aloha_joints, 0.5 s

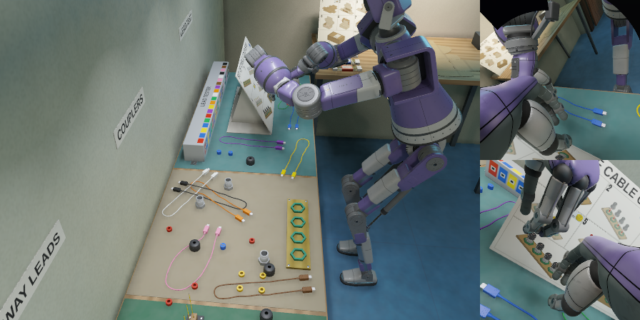R joints 56 44 -44 139 23 -101 62, 419 -142 108, 0 0 -100, 100 -6 0, 23, tips 15 28 124, 24 66 125, 6 66 125, -10 40 66. L joints 95 12 -63 74 100 -95 -72, 466 -48 156, 0 0 -100, 67 74 0, 22, tips 15 -28 124, 23 -65 125, 6 -66 126, -10 -40 66. Torso joints 427. Base. Camera 456 1456 966, 9 -79 -60, -99 -10 -1
[1.666, 0.207, -1.102, 1.291, 1.744, -1.653, -1.260, 0.23, 0.015, -0.028, 0.124, 0.023, -0.065, 0.125, 0.006, -0.066, 0.126, -0.010, -0.040, 0.066, 0.982, 0.767, -0.775, 2.424, 0.409, -1.767, 1.088, 0.23, 0.015, 0.028, 0.124, 0.024, 0.066, 0.125, 0.006, 0.066, 0.125, -0.010, 0.040, 0.066, 0.427, 0.000, 0.000, 0.000]

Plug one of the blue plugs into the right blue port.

[1.673, 0.142, -1.122, 1.177, 1.726, -1.666, -1.361, 0.24, 0.015, -0.028, 0.124, 0.023, -0.066, 0.125, 0.006, -0.066, 0.126, -0.010, -0.040, 0.066, 0.923, 0.557, -1.056, 2.395, 0.092, -1.846, 1.198, 0.24, 0.015, 0.029, 0.124, 0.024, 0.066, 0.126, 0.006, 0.065, 0.125, -0.010, 0.040, 0.066, 0.427, 0.000, 0.000, 0.000]
